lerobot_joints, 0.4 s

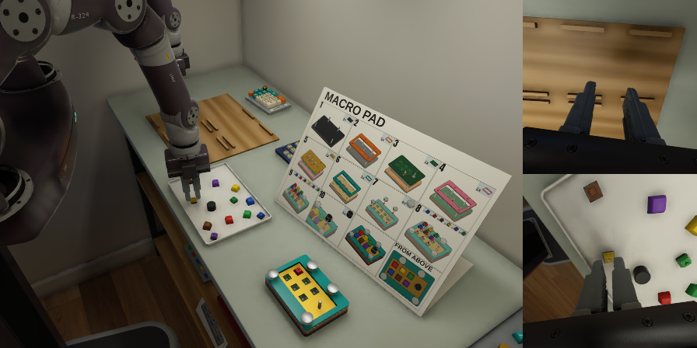R joints -42 48 38 77 -1 18 135, 351 73 40, 0 -1 -100, 100 -3 0, 13. L joints 39 43 22 95 0 21 -31, 366 441 120, -1 -1 -100, -15 99 0, 36. Torso joints 867. Base. Camera 321 -674 683, 20 75 -63, 96 -27 -1
{"right_j1.pos": -42.3, "right_j2.pos": 48.1, "right_j3.pos": 37.9, "right_j4.pos": 77.0, "right_j5.pos": -1.4, "right_j6.pos": 17.6, "right_j7.pos": 135.2, "right_grip.pos": 13, "left_j1.pos": 39.5, "left_j2.pos": 42.7, "left_j3.pos": 21.6, "left_j4.pos": 94.7, "left_j5.pos": -0.1, "left_j6.pos": 21.4, "left_j7.pos": -30.9, "left_grip.pos": 38, "t1.pos": 867.3, "forward.pos": 0.0, "left.pos": 0.0, "turn_left.pos": 0.0}

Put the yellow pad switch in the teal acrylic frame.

{"right_j1.pos": -42.0, "right_j2.pos": 48.3, "right_j3.pos": 38.2, "right_j4.pos": 76.9, "right_j5.pos": 0.0, "right_j6.pos": 16.7, "right_j7.pos": 134.3, "right_grip.pos": 14, "left_j1.pos": 39.5, "left_j2.pos": 42.8, "left_j3.pos": 21.5, "left_j4.pos": 94.6, "left_j5.pos": 0.0, "left_j6.pos": 21.4, "left_j7.pos": -31.0, "left_grip.pos": 38, "t1.pos": 867.3, "forward.pos": 0.0, "left.pos": -0.1, "turn_left.pos": 0.0}
